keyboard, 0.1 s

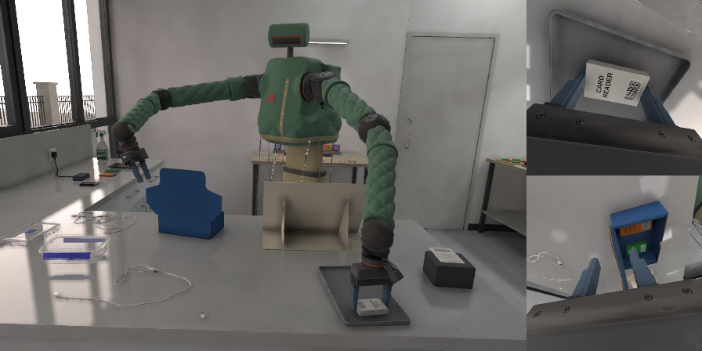R -491 352 1415, 40 91 -9, 28 -2 96, 46. L 314 568 871, 0 100 1, -99 0 -16, 82. Base. Camera 590, 1 23 97, 100 -2 0

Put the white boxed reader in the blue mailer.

L> a5 r14 w4 q1 x4
